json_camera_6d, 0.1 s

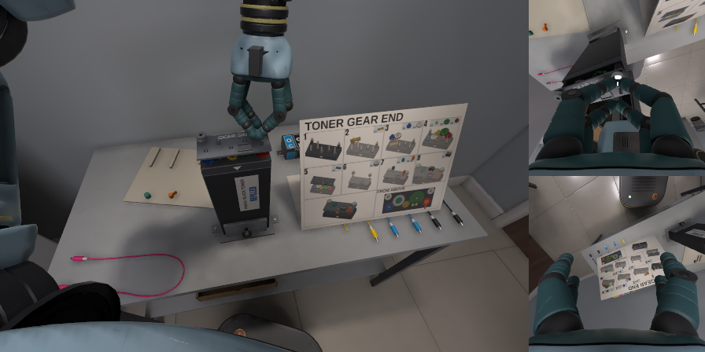R 319 -69 177, 0 61 79, -97 -20 15, 112, tips 19 -66 131, 19 66 131, -19 66 131, -19 -66 131. L -8 -81 376, -5 78 62, 98 16 -12, 1, tips 18 9 128, 19 -8 129, -19 -6 130, -19 4 130. Base. Camera 594, 0 -61 -79
{"right": {"position": [0.319, -0.069, 0.177], "rotation": [-0.251, 0.769, -0.588, -0.968, -0.199, 0.153], "gripper": 0.112, "thumb": [0.019, -0.066, 0.131], "index": [0.019, 0.066, 0.131], "middle": [-0.019, 0.066, 0.131], "ring": [-0.019, -0.066, 0.131]}, "left": {"position": [-0.008, -0.081, 0.376], "rotation": [0.198, -0.599, 0.776, 0.979, 0.164, -0.123], "gripper": 0.001, "thumb": [0.018, 0.009, 0.128], "index": [0.019, -0.008, 0.129], "middle": [-0.019, -0.006, 0.130], "ring": [-0.019, 0.004, 0.130]}, "base": [0.000, 0.000, 0.000]}

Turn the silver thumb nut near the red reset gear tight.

{"right": {"position": [0.319, -0.070, 0.177], "rotation": [-0.251, 0.769, -0.588, -0.968, -0.199, 0.153], "gripper": 0.112, "thumb": [0.019, -0.066, 0.131], "index": [0.019, 0.066, 0.131], "middle": [-0.019, 0.066, 0.131], "ring": [-0.019, -0.066, 0.131]}, "left": {"position": [-0.011, -0.081, 0.378], "rotation": [0.406, -0.537, 0.739, 0.907, 0.333, -0.256], "gripper": 0.000, "thumb": [0.018, -0.004, 0.121], "index": [0.019, 0.017, 0.114], "middle": [-0.019, 0.022, 0.112], "ring": [-0.019, -0.023, 0.112]}, "base": [0.000, 0.000, 0.000]}
